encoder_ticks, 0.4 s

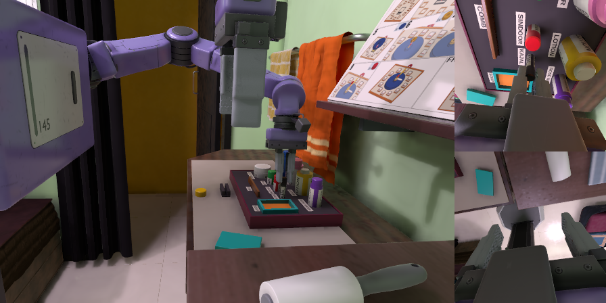R joints 151 46 54 119 -19 -101 89, 389 -167 298, 0 0 -100, 0 -100 0, 94. L joints 111 31 52 81 103 74 -82, 577 164 94, -2 -17 -98, 99 -11 0, 15. Torso joints 683. Base. Camera 330 -499 333, 14 96 -25, 99 -14 4
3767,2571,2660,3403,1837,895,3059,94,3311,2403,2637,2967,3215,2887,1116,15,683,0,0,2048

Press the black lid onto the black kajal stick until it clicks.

3759,2562,2661,3391,1837,896,3054,94,3279,2396,2635,2946,3214,2868,1111,0,682,0,0,2048
